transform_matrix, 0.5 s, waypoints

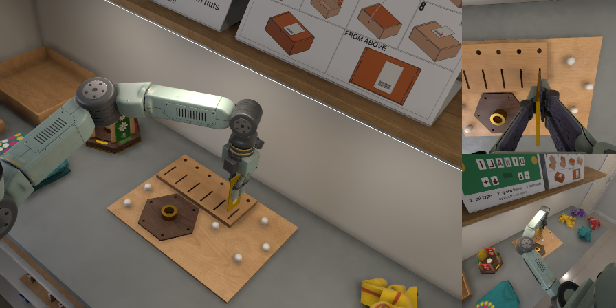R 742 -305 114, 0 0 -100, -6 -100 0, 3. Base. Camera -28 -775 1025, 63 41 -66, 61 -79 9
matrix: 0.998 -0.059 0.001 0.742 -0.059 -0.998 0.001 -0.305 0.001 -0.001 -1.000 0.114; gripper: 0.003
base: 0.000 0.000 0.000

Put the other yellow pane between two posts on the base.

matrix: 0.958 -0.287 -0.001 0.736 -0.287 -0.958 0.004 -0.218 -0.002 -0.004 -1.000 0.189; gripper: 0.000
